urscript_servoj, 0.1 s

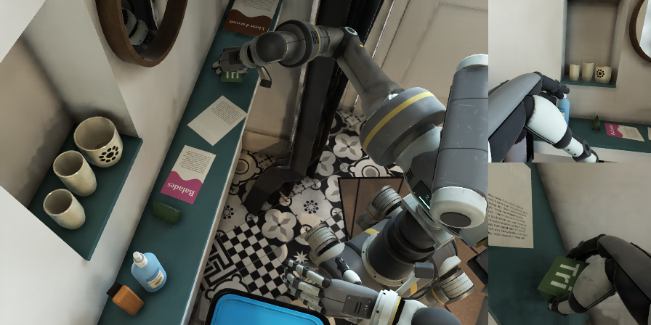R joints -47 64 84 126 51 -99 20, 322 -588 55, -22 -37 -90, 85 -52 0, 55, tips 13 7 105, 20 75 106, 5 74 105, -8 35 47, -18 35 43. L joints 78 31 -25 122 75 -72 65, 493 6 258, -3 -82 -57, -88 30 -38, 81, tips 13 10 103, 18 -89 104, 3 -89 105, -11 -90 102, -24 -88 86. Torso joints 257. Camera 696 116 954, -25 -42 -87, -86 51 0
servoj([-0.8210, 1.1208, 1.4697, 2.2005, 0.8820, -1.7324, 0.3470]) # right
rq_move(80) # right
set_thumb([0.013, 0.007, 0.105]) # right
set_index([0.020, 0.075, 0.106]) # right
set_middle([0.005, 0.074, 0.105]) # right
set_ring([-0.008, 0.035, 0.047]) # right
set_little([-0.018, 0.035, 0.043]) # right
servoj([1.3652, 0.5371, -0.4337, 2.1224, 1.3103, -1.2623, 1.1338]) # left
rq_move(0) # left
set_thumb([0.013, 0.010, 0.103]) # left
set_index([0.018, -0.089, 0.104]) # left
set_middle([0.003, -0.089, 0.105]) # left
set_ring([-0.011, -0.090, 0.102]) # left
set_little([-0.024, -0.088, 0.086]) # left
set_torso([0.257])

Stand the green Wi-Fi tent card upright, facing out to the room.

servoj([-0.8052, 1.0687, 1.4803, 2.1985, 0.9499, -1.6353, 0.1732]) # right
rq_move(126) # right
set_thumb([0.013, 0.021, 0.104]) # right
set_index([0.020, 0.071, 0.106]) # right
set_middle([0.005, 0.065, 0.104]) # right
servoj([1.3490, 0.5394, -0.4355, 2.1230, 1.3076, -1.2556, 1.1277]) # left
set_torso([0.260])
